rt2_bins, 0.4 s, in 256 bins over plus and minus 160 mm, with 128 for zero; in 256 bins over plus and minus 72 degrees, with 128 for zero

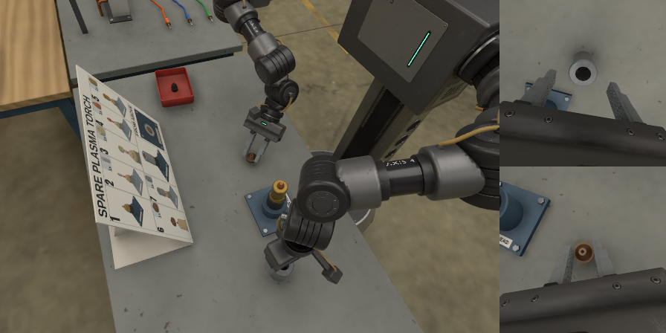R 528 -9 879, 56 31 -77, 48 -88 0, 30. L 633 310 950, 0 0 -100, 100 -2 0, 80. Camera 849 408 1629, -33 -43 -84, -86 50 8

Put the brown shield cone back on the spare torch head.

0 128 144 185 128 128 131 255 128 129 128 128 128 212 70
